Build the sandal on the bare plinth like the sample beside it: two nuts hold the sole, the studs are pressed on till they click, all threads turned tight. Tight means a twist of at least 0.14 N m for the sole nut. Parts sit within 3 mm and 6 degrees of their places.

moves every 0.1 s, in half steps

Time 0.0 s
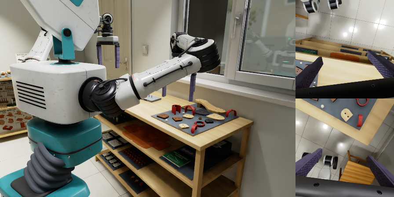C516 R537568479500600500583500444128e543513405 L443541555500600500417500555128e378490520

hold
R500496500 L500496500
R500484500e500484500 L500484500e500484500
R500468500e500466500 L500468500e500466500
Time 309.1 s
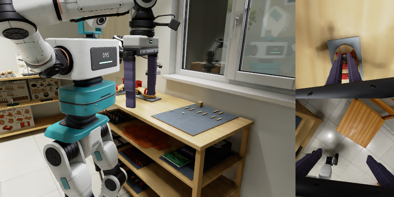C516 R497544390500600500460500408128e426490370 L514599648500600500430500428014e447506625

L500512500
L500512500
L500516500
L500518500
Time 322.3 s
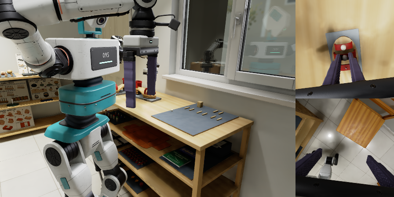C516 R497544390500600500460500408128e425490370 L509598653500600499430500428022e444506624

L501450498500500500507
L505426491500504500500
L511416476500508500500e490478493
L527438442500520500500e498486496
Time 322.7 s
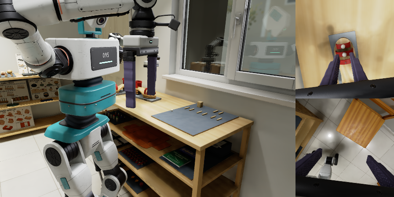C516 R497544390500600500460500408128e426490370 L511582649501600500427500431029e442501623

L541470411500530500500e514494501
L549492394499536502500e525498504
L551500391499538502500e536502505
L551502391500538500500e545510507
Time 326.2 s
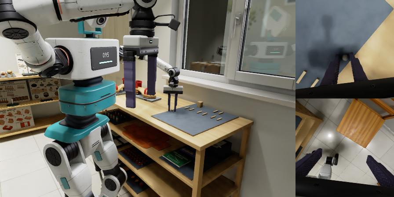C516 R497544390500600500460500408128e426490370 L545618576500600500401500513029e490523619

hold
hold
hold
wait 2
L500472500
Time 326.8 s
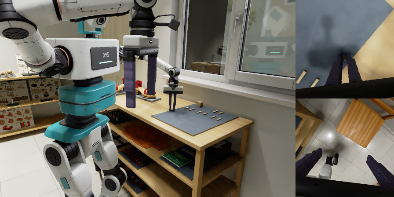C516 R497544390500600500460500408128e426490370 L545618576500600500401500513013e490523619

L500442500
L499412502
L498394499
L500388500
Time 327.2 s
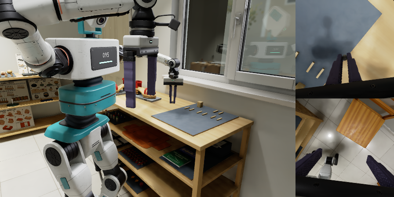C516 R497544390500600500460500408128e426490370 L545601576501600500401501513013e486519620

L497392508502498501500
L481412538499488502500e462480513
L462436572499478502500
L450466598499470502500
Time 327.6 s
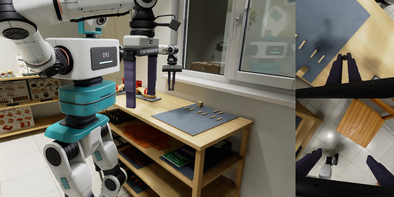C516 R497544390500600500460500408128e426490370 L541581584501600500400501504013e476513623

L444490611502464501500
L445500614500462500500
L444500616500462500500
L442500614502462501500e422478496
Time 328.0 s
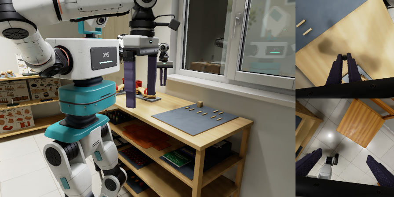C516 R497544390500600500460500408128e425490370 L529580609500600499403500476013e456502624

L442500614502462501500
L444500616502462501500
L442500617502464501500
L441500616502464501500
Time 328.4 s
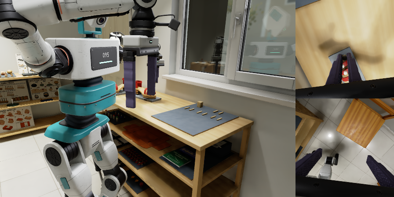C516 R497544390500600500460500408128e425490370 L516580634500600499413500450013e443500623

L443502613500464500500e472504496
L451516599501468498500e486514502
L462534579503474500500e495516504
L476546547503484502500
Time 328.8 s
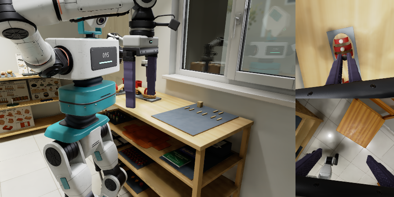C516 R497544390500600500460500408128e425490370 L505584655501600499428500430013e439502622

L491550518502494501500
L500542503
L500528500
L500514500
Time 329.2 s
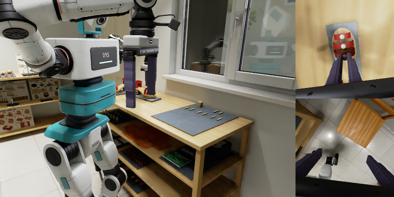C516 R497544390500600500460500408128e425490370 L504593658500600500430500428013e440504623

hold
hold
hold
L500504500
L498510499
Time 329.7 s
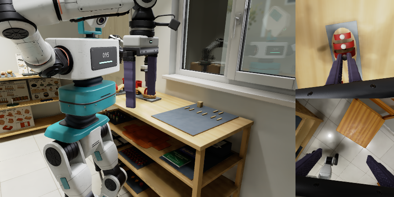C516 R497544390500600500460500408128e426490370 L504593658500600500430500429013e441505623

L498512499
L500512500
L502512501
L500514500
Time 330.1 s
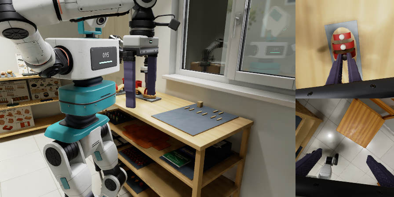C516 R497544390500600500460500408128e426490370 L504596658500600500430500429013e441505624

L500514500
L500520500
hold
hold
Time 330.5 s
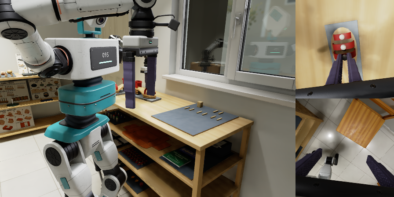C516 R497544389500600500460500408128e426490370 L504596658501600500430501428013e441505624

hold
L500512500
L500506500
L500500500
L501494498
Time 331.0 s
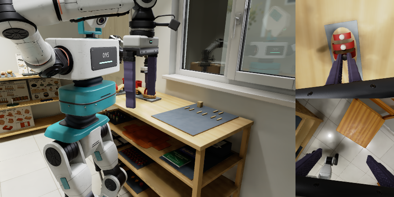C516 R497544390500600500460500408128e425490370 L504596658500600500430500429013e441505624

hold
L500496500
hold
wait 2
L500504500
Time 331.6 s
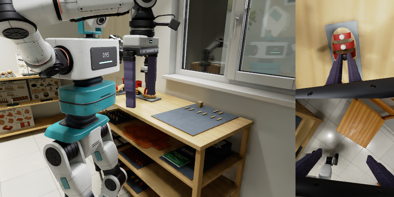C516 R497543390500600500460500408128e425490370 L504595658500600500430500429013e441505624

L500508500500500500510
L500508500500500500508
hold
hold
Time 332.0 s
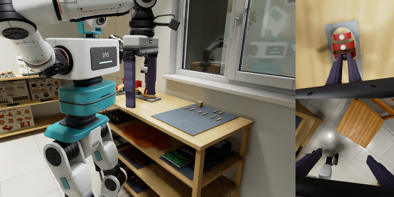C516 R497544390500600500460500408128e426490370 L504596658500600500430500429015e441505624

hold
hold
L500496500
L500478500
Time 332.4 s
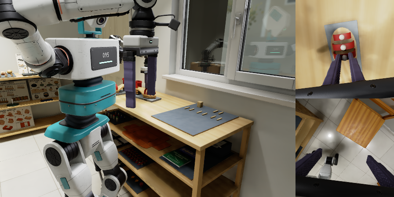C516 R497544390500600500460500408128e426490370 L504596658500600500430500429021e441505624

L500456500e488492496
L498438499
L500428497500500500540
L496426489500500500540
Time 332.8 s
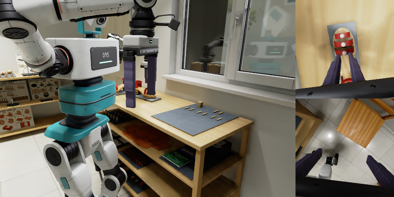C516 R497543390500600500460500408128e426490370 L504584658500600500430500429021e439502622

L490428480500500500540
L482432464500500500540
L478438450499500502524
L478450447e462482481
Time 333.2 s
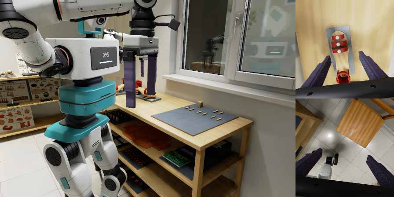C516 R497544390500600500460500408128e426490370 L500569650500600500430500429080e432495618

L480462454
L483474467
L488484476
L494492488498500499500
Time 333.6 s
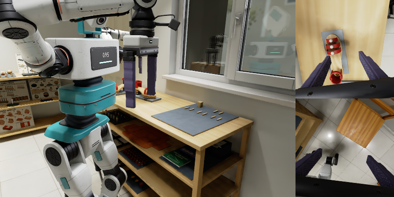C516 R497544390500600500460500408128e426490370 L497563643500600500430500429080e427492615

hold
hold
hold
hold
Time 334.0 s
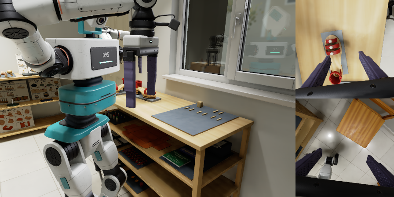C516 R497544390500600500460500408128e426490370 L496562642501600500430500429080e426492615

hold
hold
hold
hold
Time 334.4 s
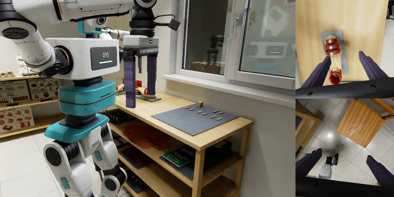C516 R497544390500600500460500408128e425490370 L496562642501600500430500429080e426492615

hold
hold
hold
hold
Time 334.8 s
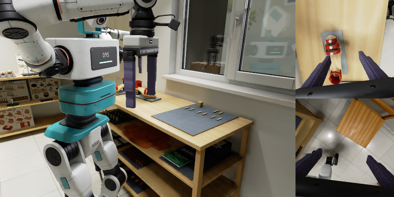C516 R497544390500600500460500408128e425490370 L496562642501600500430500429080e426492615

done
